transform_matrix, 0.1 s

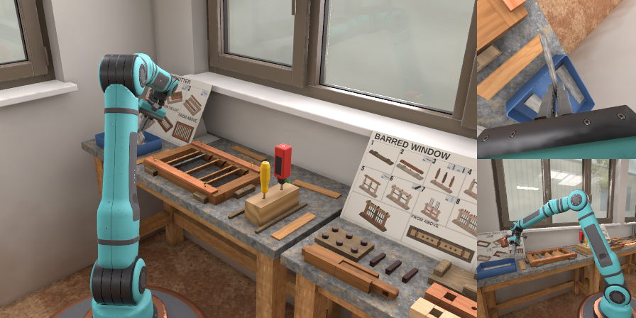R 759 187 112, -26 47 -85, -45 72 53, 6. Camera -942 -546 797, 90 17 -41, 18 -98 -1
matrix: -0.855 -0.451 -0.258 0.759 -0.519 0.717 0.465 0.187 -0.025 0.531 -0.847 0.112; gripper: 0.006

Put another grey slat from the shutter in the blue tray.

matrix: -0.691 -0.624 -0.364 0.793 -0.723 0.590 0.361 0.253 -0.011 0.512 -0.859 0.097; gripper: 0.000
